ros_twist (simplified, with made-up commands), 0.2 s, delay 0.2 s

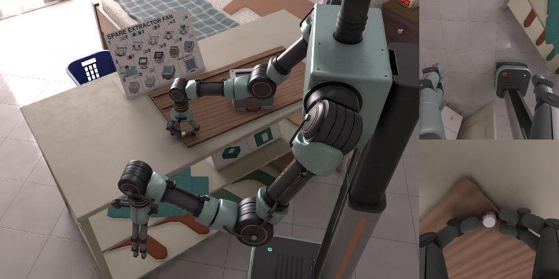R 562 -246 17, 0 0 -100, 100 7 0, 26, tips 0 -22 129, 12 21 131, -12 21 130. L 512 318 192, 0 0 -100, 0 -100 0, 126, tips 0 75 145, 12 -74 147, -12 -74 147. Base. Camera 188 904 1214, 16 -68 -71, -98 -21 -2

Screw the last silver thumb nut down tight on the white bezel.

right_twist: {linear: {x: 0.000, y: 0.000, z: 0.000}, angular: {x: 0.00, y: 0.00, z: 0.00}}
right_gripper: {position: 0.025}
right_thumb: {thumb_x: 0.000, thumb_y: 0.009, thumb_z: -0.004}
right_index: {index_x: 0.000, index_y: -0.010, index_z: -0.002}
right_middle: {middle_x: 0.000, middle_y: -0.010, middle_z: 0.000}
left_twist: {linear: {x: 0.000, y: 0.000, z: 0.000}, angular: {x: 0.00, y: 0.00, z: 0.00}}
left_gripper: {position: 0.126}
left_thumb: {thumb_x: 0.000, thumb_y: 0.000, thumb_z: 0.000}
left_index: {index_x: 0.000, index_y: 0.000, index_z: 0.000}
left_middle: {middle_x: 0.000, middle_y: 0.000, middle_z: 0.000}
cmd_vel: {linear: {x: 0.000, y: 0.000}, angular: {z: 0.00}}
